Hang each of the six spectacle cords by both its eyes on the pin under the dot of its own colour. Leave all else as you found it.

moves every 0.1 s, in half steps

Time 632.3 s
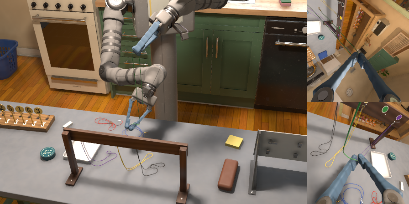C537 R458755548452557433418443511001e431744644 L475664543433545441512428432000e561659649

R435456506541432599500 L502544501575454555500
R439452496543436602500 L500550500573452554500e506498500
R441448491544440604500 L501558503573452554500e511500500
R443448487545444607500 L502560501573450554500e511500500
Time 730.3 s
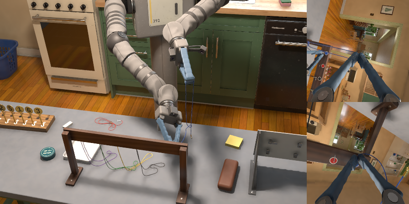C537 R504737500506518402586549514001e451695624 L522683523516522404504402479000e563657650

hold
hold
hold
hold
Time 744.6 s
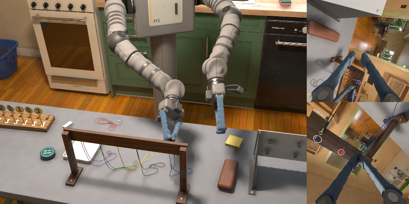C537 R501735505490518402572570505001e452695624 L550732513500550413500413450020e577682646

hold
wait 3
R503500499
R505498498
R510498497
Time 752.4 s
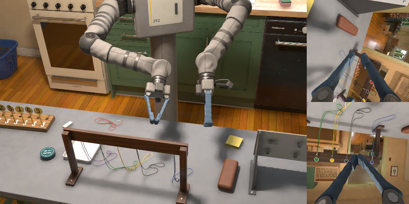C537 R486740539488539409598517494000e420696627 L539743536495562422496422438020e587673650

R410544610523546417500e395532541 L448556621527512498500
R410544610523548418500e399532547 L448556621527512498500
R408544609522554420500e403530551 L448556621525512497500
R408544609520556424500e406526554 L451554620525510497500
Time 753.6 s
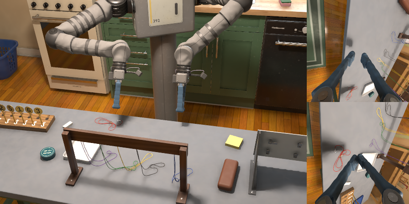C537 R444760590487581443515444418000e374703657 L516767590488586451480450416020e588666651

R434532583519560460500 L484518539
R451524562514546471500
R471514538509528484500 L498504506503500499500
hold
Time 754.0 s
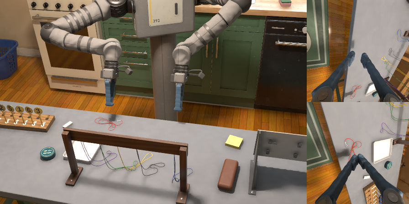C537 R435764602489588453480452415000e367700667 L514770595488588454478453415020e587666651

R495504507503506497500 L500500500
hold
hold
R500500500
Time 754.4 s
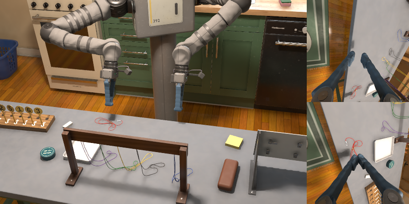C537 R434764602489588454478453415000e366700667 L514770595488588454478453414020e586666651

R494506500500494500500
R483518499500486500500
R466538499500470500500
R447560498500454500500
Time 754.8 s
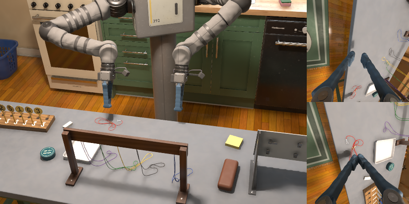C537 R431768602493588454487453413000e364700671 L514770595488588454478453414020e587666651

R436574498500444500500
R436578498498444499500
R448570500498454499500
R465558501498470499500
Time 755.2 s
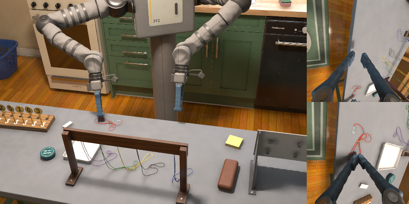C537 R422779602505588454510453412000e358696683 L514770595488588454478453414020e587666651

R482542501498484499500
R491530501
R497518507500506500500
R500510515500522500500
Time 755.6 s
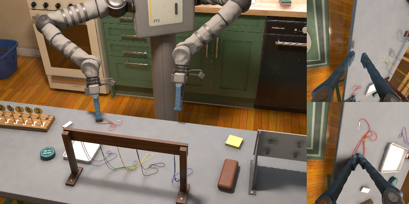C537 R420785602508588453515453413000e357696684 L514770595488588454478453414020e587666651

R504504523500540500500
R508502529500558500500
R513502527500572500500
R521502517503580499500e539544427
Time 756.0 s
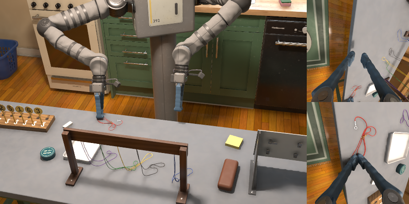C537 R421785606495588453491452413000e359700681 L514770595489588454478453414020e586666651

R526502511500582500500
R532502502500582500500
R536502497500580500500
R543502496500576500500
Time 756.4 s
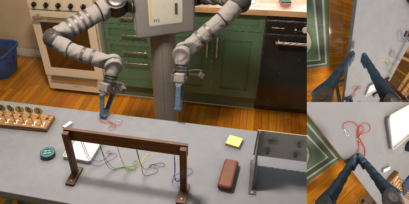C537 R425785608472588462449453428000e368707668 L514769595489588454478453414020e586666651

R552502489500566500500
R557502487500558500500
R563502485500550500500
R570502481500546500500
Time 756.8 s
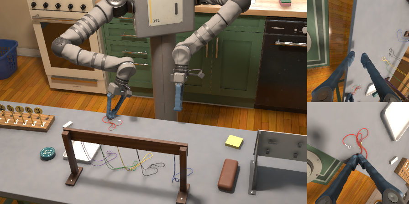C537 R434785606462588472429453448000e380713654 L514770595489588455478453414020e586666651

R571502479500540500500
R497500501500500500510
R497500501500500500505
hold
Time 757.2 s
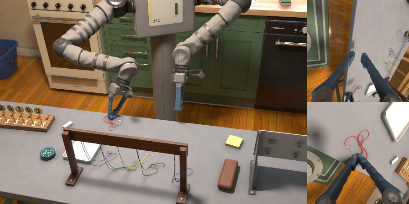C537 R434785606462588472429453447000e382713653 L514770595488588455478453414020e587666651

hold
hold
R507500499500504500500
R515500495500510500500
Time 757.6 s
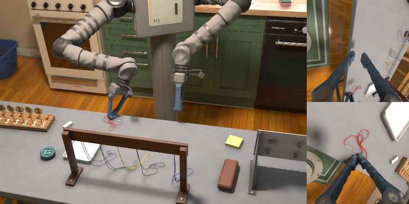C537 R434785606462588472429453448000e381713653 L514770595488588454478453414020e586666651

R529500492500518500500
R542502487500526500500
R552502484500526500500
R558502480500524500500
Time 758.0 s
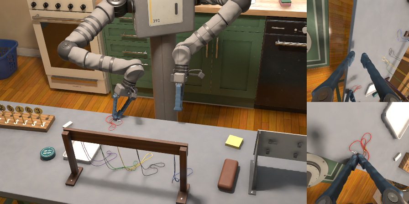C537 R439785605459588477423453457000e388714647 L514770595489588454478453414020e586666651

R557502476500516500500
R556502475
R557502472
R556502469500496500500
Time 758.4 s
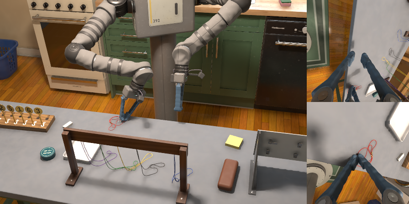C537 R449785600457588480420453462000e398714640 L514769595489588454478453414020e586666651

R556502464500486500500
R553502459500476500500
R498500499500500500500
hold
